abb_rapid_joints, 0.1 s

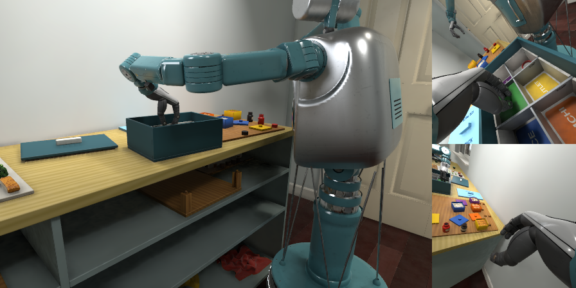R joints -3 147 -22 94 31 57 100, 499 -371 1042, -5 32 -95, 81 57 15, 48, tips 15 15 124, 21 78 126, 4 78 125. L joints 79 72 -63 77 120 -93 -90, 469 424 871, -1 -2 -100, 9 100 -2, 9, tips 14 -35 125, 24 -58 126, 6 -61 126. Torso joints 197. Base. Camera -266 1022 1068, 63 -73 -27, -75 -66 2
T_ROB_R: MoveAbsJ [-2.7,147.0,-21.5,94.0,30.7,57.3,99.5], vmax, fine, tool0;
T_ROB_R: g_MoveTo 48.0;
T_ROB_R: Set_thumb [15.3,15.5,124.5];
T_ROB_R: Set_index [21.1,78.4,125.6];
T_ROB_R: Set_middle [4.1,78.4,125.3];
T_ROB_L: MoveAbsJ [79.3,71.5,-63.3,76.9,120.1,-93.4,-89.7], vmax, fine, tool0;
T_ROB_L: g_MoveTo 9.0;
T_ROB_L: Set_thumb [14.5,-35.4,124.6];
T_ROB_L: Set_index [23.7,-58.1,125.7];
T_ROB_L: Set_middle [5.9,-60.6,125.6];
Set_torso [197.2];
Set_base [0.0,0.0,0.0];

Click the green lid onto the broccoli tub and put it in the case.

T_ROB_R: g_MoveTo 48.3;
T_ROB_R: Set_thumb [15.6,14.8,124.5];
T_ROB_R: Set_index [21.1,78.5,125.8];
T_ROB_R: Set_middle [4.2,78.6,125.4];
T_ROB_L: MoveAbsJ [79.6,71.6,-63.1,77.0,120.1,-93.6,-89.5], vmax, fine, tool0;
T_ROB_L: g_MoveTo 11.3;
T_ROB_L: Set_thumb [14.6,-35.1,124.4];
T_ROB_L: Set_index [23.7,-60.1,125.7];
T_ROB_L: Set_middle [5.9,-62.6,125.7];
